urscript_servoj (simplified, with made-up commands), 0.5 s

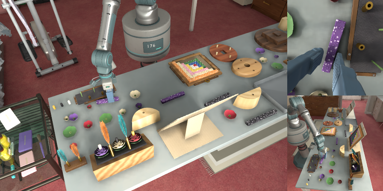R joints 34 53 82 -1 44 -119, 564 -387 26, 0 0 -100, -100 8 0, 27. Torso joints 161. Base. Camera 1384 -395 860, -67 15 -73, 27 96 -5
servoj([0.5992, 0.9297, 1.4245, -0.0260, 0.7670, -2.0711])
rq_move(180)
set_torso([0.161])
set_base([0.000, 0.000, 0.0000])

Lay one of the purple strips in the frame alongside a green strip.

servoj([0.5999, 0.9472, 1.4215, -0.0228, 0.7523, -2.0743])
rq_move(219)
set_base([0.000, 0.000, 0.0001])
